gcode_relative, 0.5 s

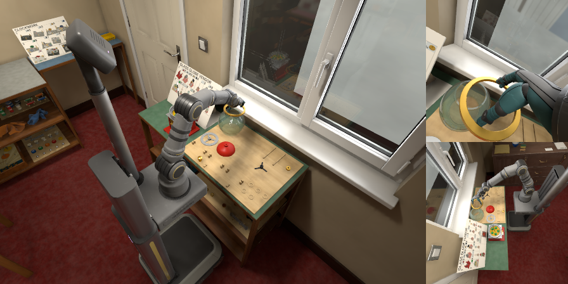R 587 128 1041, 6 31 -95, 99 -10 3, 80, tips 13 -7 104, 20 87 105, 5 85 106. Base. Camera -232 -569 1920, 46 49 -74, 73 -68 0

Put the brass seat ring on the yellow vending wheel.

G91 G1 X-37.5 Y113.9 Z67.0 A0.0 B-1.0 C2.4 S80.6
M100 (thumb) 0.3 0.7 1.0
